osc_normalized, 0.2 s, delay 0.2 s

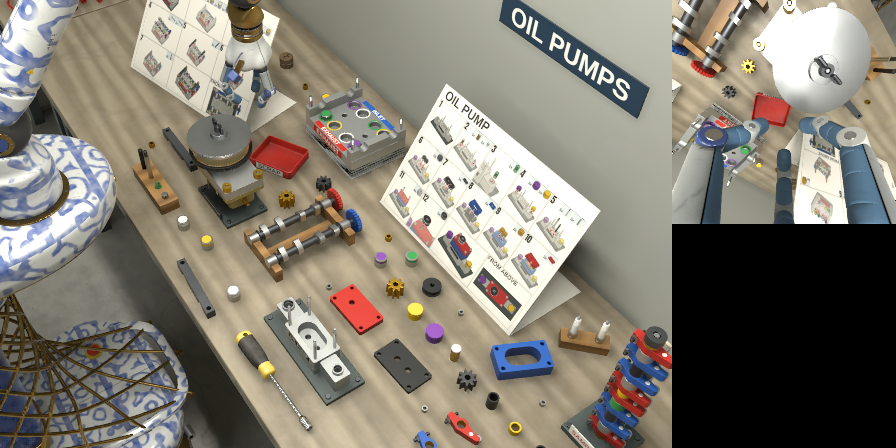R 535 -17 235, -1 3 -100, -23 97 3, 40, tips 0 -28 146, 24 14 147, -24 14 146. Base. Camera -12 -1154 1236, 37 55 -74, 84 -55 1

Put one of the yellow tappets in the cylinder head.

[-0.283, -0.178, 0.030, -0.015, -0.020, 0.126, 0.43, 0.000, 0.000, 0.000, 0.000, 0.000, 0.000, 0.000, 0.000, 0.000, 0.000, 0.000, 0.000]
